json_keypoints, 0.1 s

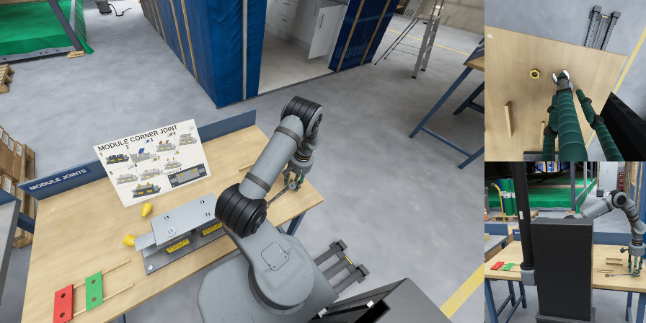R 380 -350 829, 1 -1 -100, -60 -80 0, 50. Base. Camera 9 132 1635, 58 -31 -76, -47 -88 0
{"arm": {"points": [378.8, -348.9, 949.1, 400.2, -322.2, 829.0, 358.8, -378.1, 829.3]}, "base": [0.0, 0.0, 0.000]}

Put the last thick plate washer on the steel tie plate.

{"arm": {"points": [379.0, -348.5, 944.0, 400.5, -322.0, 823.9, 358.5, -377.5, 824.2]}, "base": [0.0, 0.2, 0.000]}
